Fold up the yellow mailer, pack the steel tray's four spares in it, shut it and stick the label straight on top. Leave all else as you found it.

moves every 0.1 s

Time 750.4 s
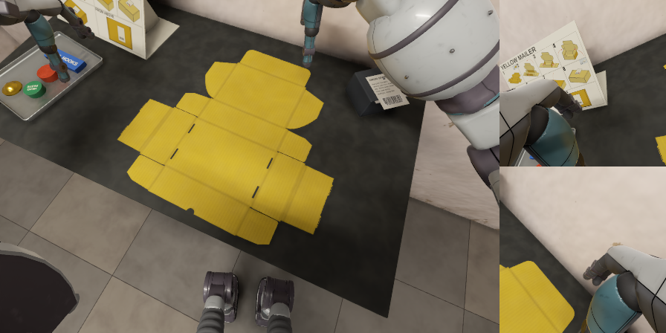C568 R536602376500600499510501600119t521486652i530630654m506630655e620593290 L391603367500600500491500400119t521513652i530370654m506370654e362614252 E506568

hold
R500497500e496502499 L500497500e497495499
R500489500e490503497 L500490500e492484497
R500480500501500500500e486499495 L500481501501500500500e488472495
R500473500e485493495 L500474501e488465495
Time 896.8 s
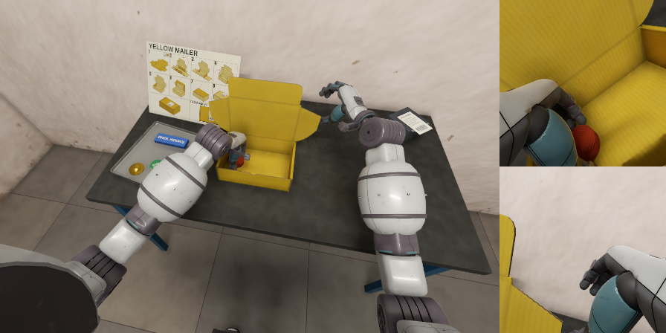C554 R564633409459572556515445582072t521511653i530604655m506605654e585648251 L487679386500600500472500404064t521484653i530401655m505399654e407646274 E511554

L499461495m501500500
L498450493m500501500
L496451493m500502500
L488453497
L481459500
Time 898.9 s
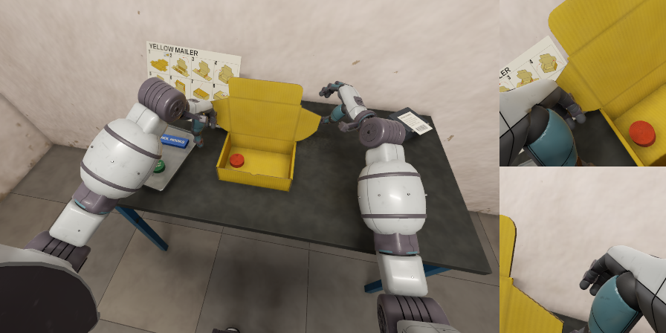C554 R564633409459572556515445582072t521511653i530604655m506605654e585648251 L461644388500600500472500404071t521488653i530396655m506396654e390635279 E511554

L448492517
L449496521
L450499524
L452504529
L455508532
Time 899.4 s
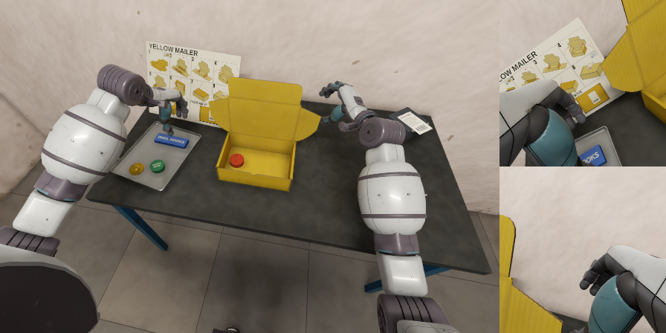C554 R564633409459572556515445582072t521511653i530604655m506605654e585648251 L431642401500600499472500404072t521488653i530396655m506396654e377627279 E511554

L461516532
L465522530
L474531523
L484538515
L493544506
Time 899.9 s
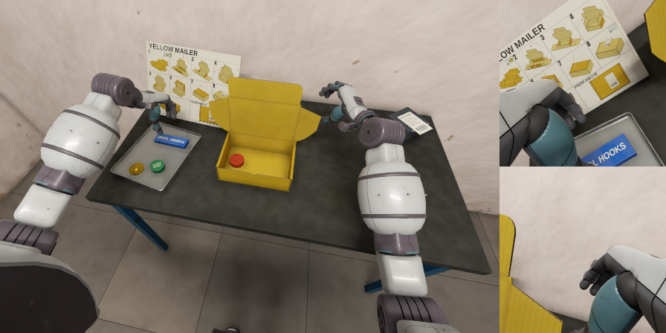C554 R564633409459572556515445582072t521511653i530604655m506605654e585648250 L417657413501600499472499404072t521488653i530396655m506396654e377624282 E511554

L498542501
L501528499
L502510500
hold
hold
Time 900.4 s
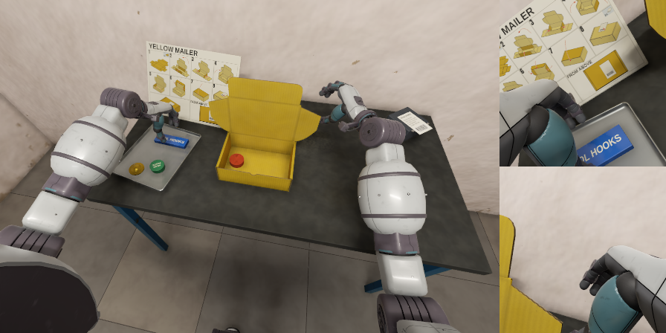C554 R564633409459572556515445582072t521511653i530604655m506605654e585648251 L417667413500600500472500404072t521488653i530396655m506396654e379627280 E511554

hold
hold
L500513499500497500500t500496500i500503500m500503500
L500526498500496500500t500494500i500505500m500505500
L501531497m500505500
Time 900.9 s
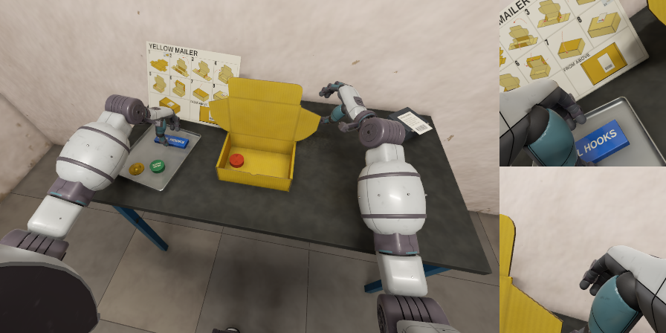C554 R564633409459572556515445582072t521511653i530604655m506605654e585648251 L417672413500600500475500403067t521485653i530398655m506398654e380629279 E511554

L500524499t500496500i500505500m500505500
L500514500t500496500i500505500m500505500
Li500505500m500505500
L500500500t500497500i500505500m500505500
Lt500496500i500505500m500505500
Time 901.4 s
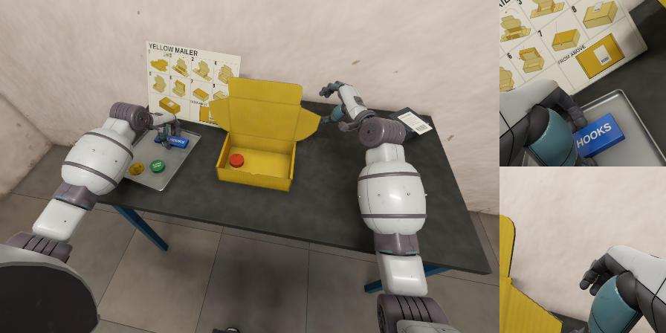C554 R564633409459572556515445582072t521511653i530604655m506605654e585648251 L417679412500600500475500403053t521480653i530406655m506406654e382631277 E511554

L500501500500499500500t500496500i500505500m500505500
Lt500496500i500505500m500505500
L500500500t500496500i500505500m500505500
Lt500495500i500505500m500505500
Lt500500499i500506500m500500499
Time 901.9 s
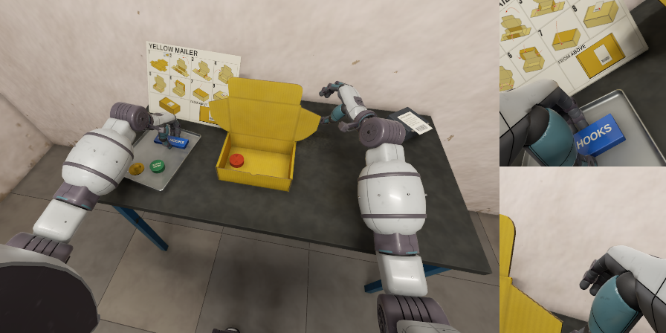C554 R564633409459572556515445582072t521511653i530604655m506605654e585648251 L417679412500600500476500403042t521475654i530413655m506413655e382631277 E511554

Lt500496499i500502499m500501499
Lt501491498i500504498m500502499
Lt501486498i500506498m500504499
hold
L500499500
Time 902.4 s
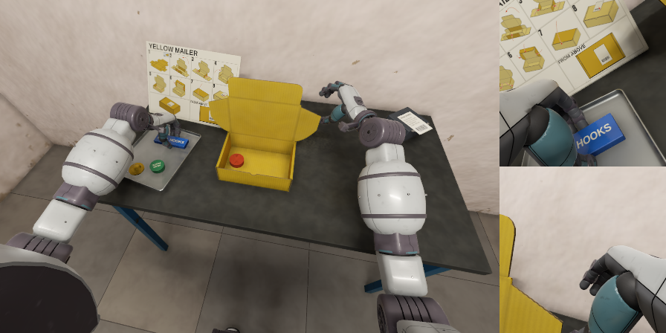C554 R564633409459572556515445582072t521511653i530604655m506605654e585648250 L417679412500600500476500403040t522474653i530413654m506413654e382631277 E511554

L500496500
L500493500
L500488500
L500486500
L500489500
